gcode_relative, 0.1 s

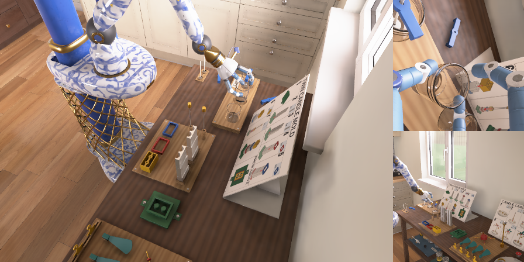R 618 173 110, 70 22 -68, 58 -73 36, 57, tips 0 -39 147, 25 14 145, -35 22 147. Base. Camera 847 -653 849, -30 55 -78, 88 48 0

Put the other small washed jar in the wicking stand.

G91 G1 X0.0 Y0.0 Z0.0 A0.0 B0.0 C0.0 S41.6
